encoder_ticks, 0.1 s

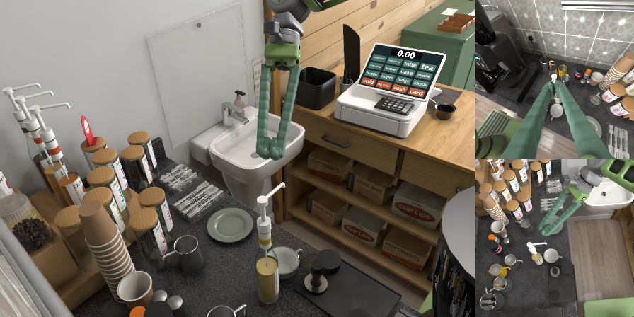R joints -24 41 72 47 77 71, 580 473 393, -33 63 -70, 88 47 0, 0. Torso joints 180. Camera 173 934 844, 59 -53 -61, -72 -69 -9
1776,2518,2864,2579,2920,2853,0,180

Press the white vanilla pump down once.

1777,2517,2868,2582,2917,2850,0,180
